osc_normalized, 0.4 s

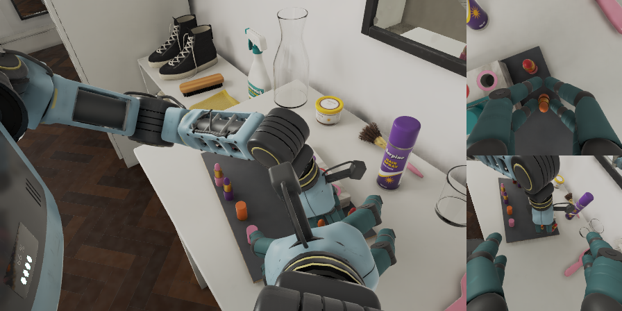R 424 -111 252, 39 64 -66, 92 -23 32, 112, tips 19 -66 131, 19 66 131, -19 66 131, -19 -66 131. L 526 9 63, 38 -14 -91, -35 -94 0, 2, tips 19 8 131, 19 -10 131, -19 -16 132, -19 15 131. Camera 305 -282 572, 16 71 -69, 95 -31 -10

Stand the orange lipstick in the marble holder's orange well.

[0.000, 0.000, 0.000, 0.000, 0.000, 0.000, -1.00, 0.000, 0.000, 0.000, 0.000, 0.000, 0.000, 0.000, 0.000, 0.000, 0.000, 0.000, 0.000, 0.007, 0.030, 0.065, 0.000, 0.000, 0.000, 1.00, 0.000, -0.025, -0.010, 0.000, 0.044, -0.016, 0.000, 0.050, -0.017, 0.000, -0.053, -0.017]
